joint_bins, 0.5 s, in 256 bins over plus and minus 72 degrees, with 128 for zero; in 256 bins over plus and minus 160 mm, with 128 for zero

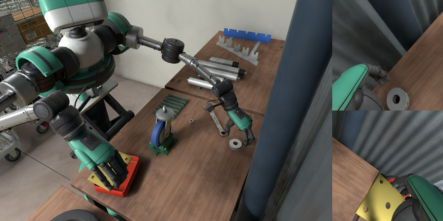R joints 87 82 -59 109 -101 77 -153, 504 -376 255, 0 0 -100, 100 0 0, 69, tips 15 4 125, 21 91 125, 4 86 126, -13 93 122, -28 88 109. L joints 84 16 -80 47 64 -50 20, 722 90 42, -1 0 -100, -97 26 1, 70, tips 15 -4 125, 24 -89 126, 6 -89 125, -10 -40 66, -21 -39 59. Torso joints 237. Base. Camera 852 -610 772, -42 64 -64, 86 51 -6

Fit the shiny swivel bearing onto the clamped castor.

128 128 128 128 128 128 128 143 128 128 128 128 128 128 128 128 128 128 128 128 128 128 128 124 124 128 120 127 133 125 181 128 131 128 129 127 128 129 127 128 128 128 129 128 128 128 128 128 128 128
